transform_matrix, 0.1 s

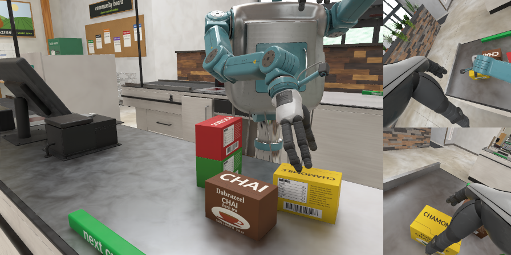R 700 -141 121, 22 34 -91, 84 -54 -1, 96, tips 15 -10 123, 21 100 126, 4 105 125. L 469 -55 440, 0 0 -100, -100 0 0, 96, tips 15 12 123, 21 -106 124, 4 -106 125. Camera 1228 -390 317, -97 3 -25, 4 100 -3
right matrix: 0.499 0.840 0.215 0.700 0.766 -0.543 0.343 -0.141 0.405 -0.006 -0.914 0.121; gripper: 0.096; thumb: 0.015 -0.010 0.123; index: 0.021 0.100 0.126; middle: 0.004 0.105 0.125
left matrix: 0.000 -1.000 0.000 0.469 -1.000 0.000 0.001 -0.055 -0.001 0.000 -1.000 0.440; gripper: 0.096; thumb: 0.015 0.012 0.123; index: 0.021 -0.106 0.124; middle: 0.004 -0.106 0.125

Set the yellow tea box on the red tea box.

right matrix: 0.509 0.831 0.223 0.701 0.759 -0.556 0.340 -0.139 0.406 -0.004 -0.914 0.116; thumb: 0.015 -0.010 0.124; index: 0.021 0.104 0.125
